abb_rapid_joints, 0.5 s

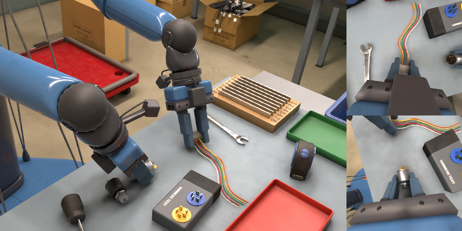R joints 2 11 79 28 -81 107, 542 -125 800, 18 46 -87, 93 -36 0, 31. L joints -17 13 76 9 -60 -18, 590 29 800, 42 -27 -87, -54 -84 0, 27. Torso joints 716. Camera 854 -620 1353, -37 73 -58, 87 49 7
T_ROB_R: MoveAbsJ [1.8,11.0,79.0,28.4,-80.7,107.0], vmax, fine, tool0;
T_ROB_R: g_MoveTo 30.7;
T_ROB_L: MoveAbsJ [-16.9,13.1,76.1,8.9,-60.4,-17.9], vmax, fine, tool0;
T_ROB_L: g_MoveTo 27.4;
Set_torso [716.3];

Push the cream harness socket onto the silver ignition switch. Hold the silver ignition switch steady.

T_ROB_R: MoveAbsJ [-2.2,4.9,93.2,20.8,-80.3,110.1], vmax, fine, tool0;
T_ROB_R: g_MoveTo 0.0;
T_ROB_L: MoveAbsJ [-17.1,13.2,75.8,8.8,-60.3,-17.7], vmax, fine, tool0;
T_ROB_L: g_MoveTo 0.0;
